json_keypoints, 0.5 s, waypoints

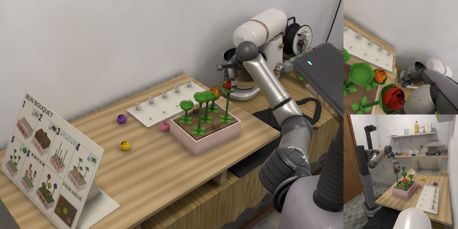R 27 -704 359, 0 0 -100, -6 -100 0, 66, tips 13 0 105, 19 79 106, 6 79 106, -9 34 54. Base. Camera 501 516 1167, -17 -79 -59, -98 19 2
{"arm": {"points": [27.0, -705.0, 479.2, 29.8, -661.5, 359.4, 24.6, -747.4, 359.0], "thumb": [12.6, 0.1, 104.8], "index": [19.4, 78.6, 105.8], "middle": [5.9, 78.9, 105.6], "ring": [-8.6, 33.8, 54.4]}, "base": [0.0, 0.0, 0.000]}

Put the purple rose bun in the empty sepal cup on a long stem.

{"arm": {"points": [27.1, -705.5, 501.6, 29.9, -661.8, 381.8, 24.7, -748.0, 381.4], "thumb": [12.3, -0.9, 104.8], "index": [19.3, 79.0, 105.8], "middle": [4.9, 78.9, 105.6], "ring": [-8.6, 33.7, 54.8]}}
